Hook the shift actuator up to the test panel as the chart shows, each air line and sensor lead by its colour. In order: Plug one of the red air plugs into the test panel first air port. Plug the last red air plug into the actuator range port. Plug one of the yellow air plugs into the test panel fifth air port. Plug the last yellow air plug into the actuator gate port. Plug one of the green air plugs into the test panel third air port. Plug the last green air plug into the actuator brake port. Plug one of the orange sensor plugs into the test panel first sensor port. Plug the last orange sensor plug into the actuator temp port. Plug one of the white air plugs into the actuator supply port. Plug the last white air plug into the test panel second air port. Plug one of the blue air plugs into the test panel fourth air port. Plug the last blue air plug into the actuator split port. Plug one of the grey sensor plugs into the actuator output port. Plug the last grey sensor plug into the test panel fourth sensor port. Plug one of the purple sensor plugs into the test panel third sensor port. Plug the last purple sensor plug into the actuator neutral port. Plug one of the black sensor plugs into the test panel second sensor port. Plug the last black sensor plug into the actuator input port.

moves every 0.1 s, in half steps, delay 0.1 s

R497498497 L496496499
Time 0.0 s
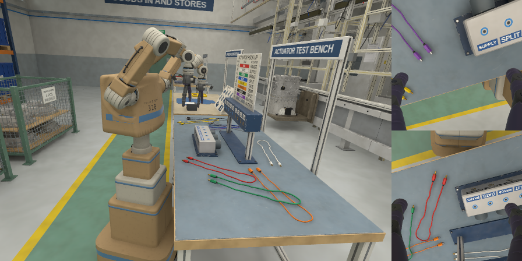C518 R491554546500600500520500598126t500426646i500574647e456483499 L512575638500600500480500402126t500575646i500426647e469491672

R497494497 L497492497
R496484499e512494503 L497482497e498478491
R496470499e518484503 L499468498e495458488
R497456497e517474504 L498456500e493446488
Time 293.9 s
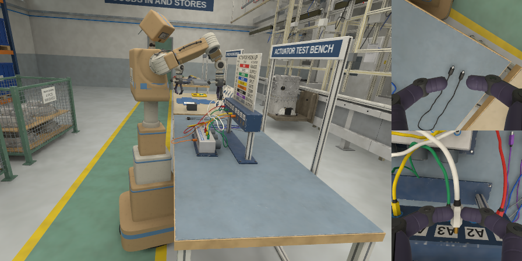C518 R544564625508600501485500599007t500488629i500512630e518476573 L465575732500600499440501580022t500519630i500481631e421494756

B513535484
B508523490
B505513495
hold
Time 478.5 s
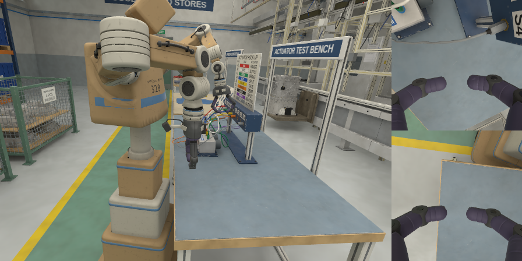C518 R501575399499600500481500598023t500480630i500519631e466494363 L541564527522597494590477463024t500521630i500480630e509465574

L487498486517586494500e505504491
L488498484518586496500e503502483
L492498482518586496500e499496477
L493498480517586498500
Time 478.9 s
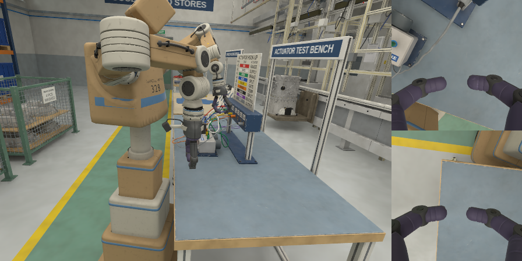C518 R501575399499600500481500598023t500480630i500519631e466494363 L539564524522597493556482419024t500521630i500480630e509465573

L495498476518586501500
L497498473517584503500
L501500470516584504500e509512468
L506500465515586511500
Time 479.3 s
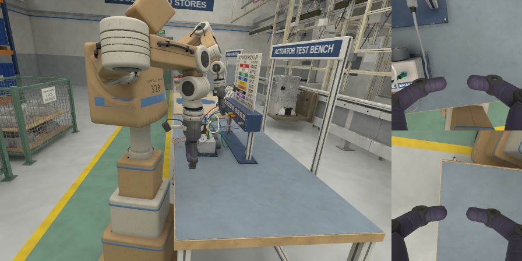C518 R501575399499600500481500598023t500480630i500519631e466494363 L539564518517598494489496401024t500521630i500480630e509465565

L508500461512580516500
L507498472507552511500
L499498493502518504500
L496498502
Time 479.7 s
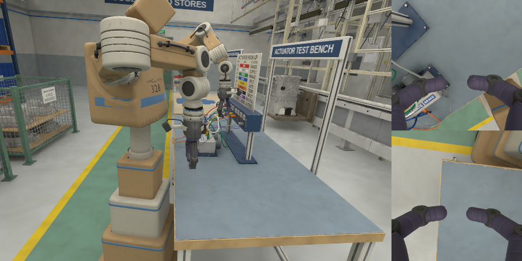C518 R501575399499600500481500598023t500480630i500519631e466494363 L540565511506600496446500416024t500521630i500480630e510467557

hold
hold
hold
B500503501
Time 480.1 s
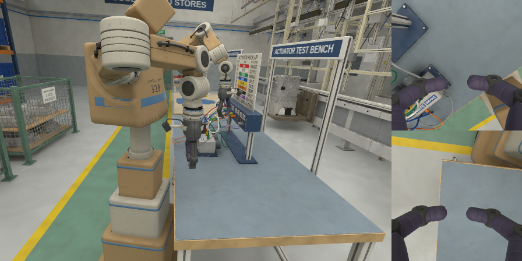C518 R501575399499600500481500598023t500480630i500519631e466493363 L540565511506600496446500416024t500521630i500480630e510467557

B499510503
B498521506
B496532510
B495542513
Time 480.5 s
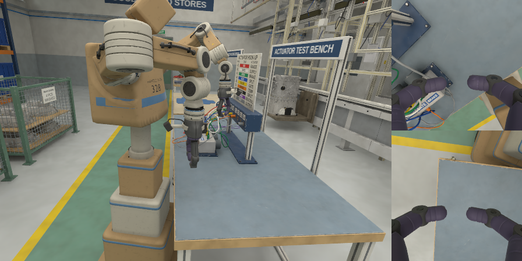C518 R503576405499600500480499598023t500480630i500519631e469493372 L540565518506600496447500415024t500521630i500480630e509467567

B495551516
B494558519
B493562520
B492567521
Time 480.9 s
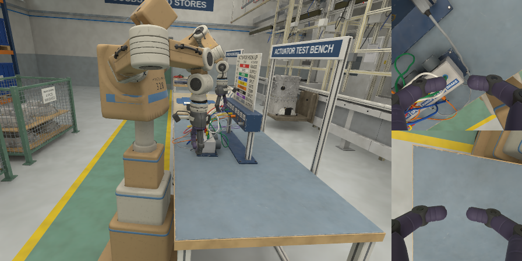C518 R507575432499600500475500597023t500480630i500519631e475493397 L539565546506600496451500413024t500521630i500480630e505467594

B492568522
B492567521
B493565520
B494560519
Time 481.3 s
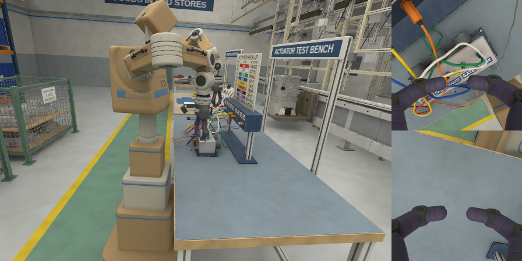C518 R510575465499600500469500595023t500480630i500519631e481494428 L535565581506600497457500410024t500521630i500480630e498467626

B494552517
B495544514
B496534511
B498523507
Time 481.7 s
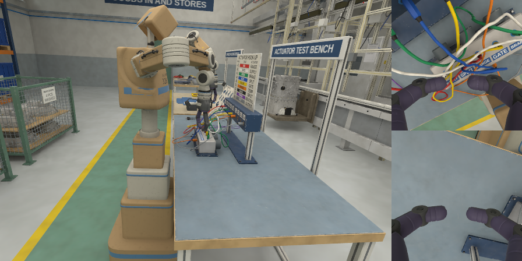C518 R511575490499600500465500594023t500480630i500519631e483494449 L530565606507600497461500408024t500521630i500480630e493467648

B499512503
B500507502
B501512504
B502523508
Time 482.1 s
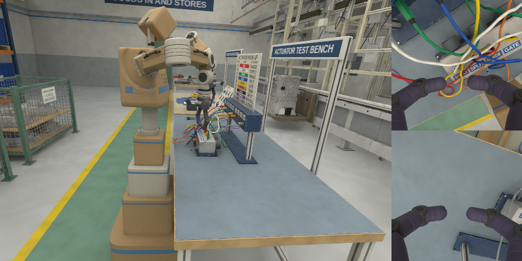C518 R512576495499600500464500593023t500480630i500519631e484494455 L530565612506600497462500408024t500521630i500480630e492467654

B503534512
B504544515
B504553518
B505560520
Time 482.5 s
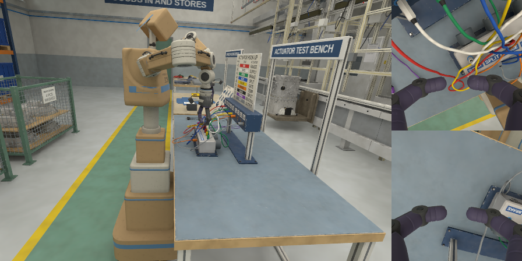C518 R515575515499600500460500592023t500480630i500519631e490493476 L528565632507600497466500406024t500521630i500480630e488467675

B505564522
B505567523
B505568523
B505568523
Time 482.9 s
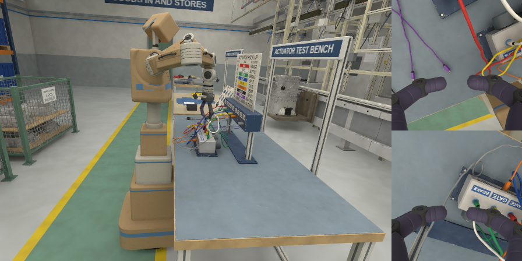C518 R519575547499600500455500589023t500480630i500519631e496493507 L524565666507600498472500404024t500521630i500480630e482467706

B505563522
B505558520
B504550517
B503541514
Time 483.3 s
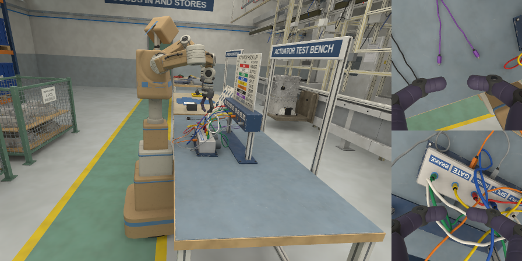C518 R520575576499600500450500586023t500480630i500519631e500494530 L520565694507600498477500403024t500521630i500480630e476467727

B502530510
B502519506
hold
hold
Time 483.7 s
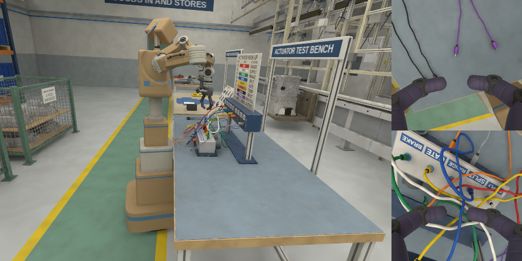C518 R520575593499600499447500585023t500480630i500519631e501494546 L516565711507600498480500402024t500521630i500480630e471467743

hold
hold
hold
L497504505i500499501
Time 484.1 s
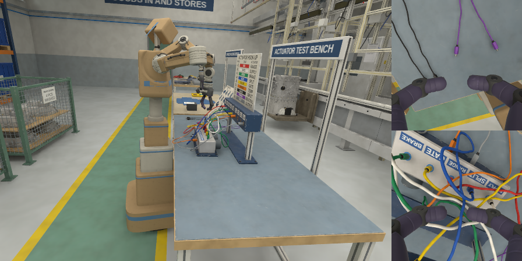C518 R521575592499600500447500585023t500480630i500519631e501494546 L516565710507600499480500402024t500521630i500480630e471467743

L497538503500504500500e519532505
L496576501500506500500e535562508
L494606502500510500500e543588514
L495618504499514498500e541602516
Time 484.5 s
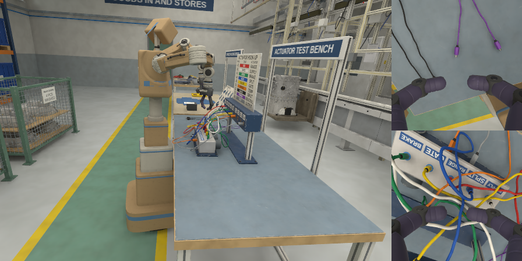C518 R521575592499600500447500585023t500480630i500519631e501494546 L516576710506600498477500403025t500521630i500479631e477478744

L494626505499516498500e534608511
L494626505500516497500e527612501
L495624504500514497500e519612498
L495618504500512497500e510612497
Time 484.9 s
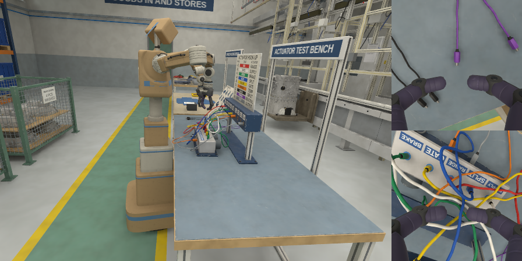C518 R521575592499600500447500585023t500480630i500519631e501494546 L515600711506600497467499405025t500521630i500479631e482495746

L497600503500508497500e502596493
L496578501500504497500e498570488
L497542503e500534487
L498514501e501512492
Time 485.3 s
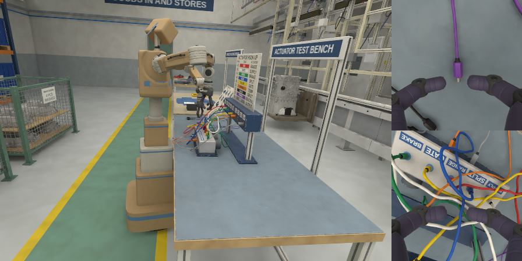C518 R521575592499600500447500585023t500480630i500519631e501494546 L515622711506600497462500408025t500521630i500479631e483515744

Le500502497
hold
hold
hold
L497518500t500498499i500503499
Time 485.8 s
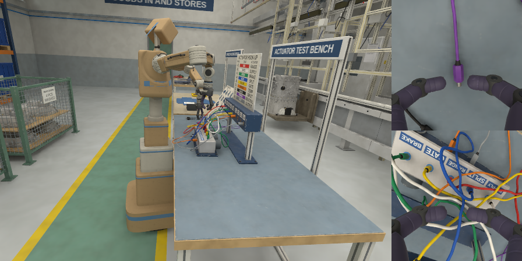C518 R521575592499600500447500585023t500480630i500519631e501494546 L515624711507600497462500408025t500521630i500479631e483516743

L496538498500498500500t500496498i500506497
L496542498500496500500t500499499i500502499e494546487
L497538503e491546495
L497530503499498498500t500501501i500498501
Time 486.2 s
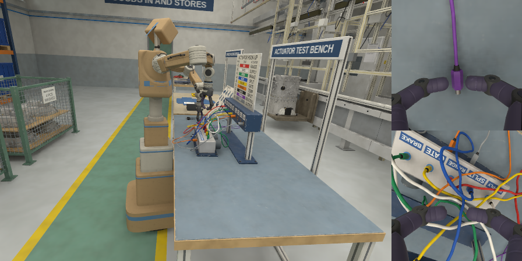C518 R521575592499600500447500585023t500480630i500519631e501493546 L515631711506600498463500407019t500518629i500483629e482524741

L497526503
L497512500i500499501
hold
hold
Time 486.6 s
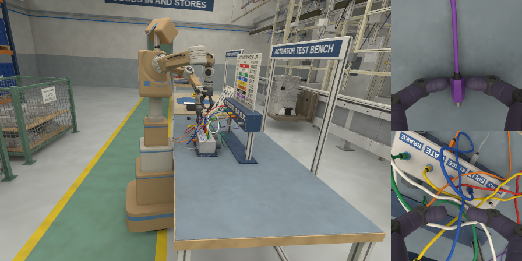C518 R521575592499600500447500585023t500480630i500519631e501494546 L515636711507600497464500407020t500518629i500482630e482527741

Lt500496501i500504501
hold
Lt500496501i500504501
Lt500502500i500500501
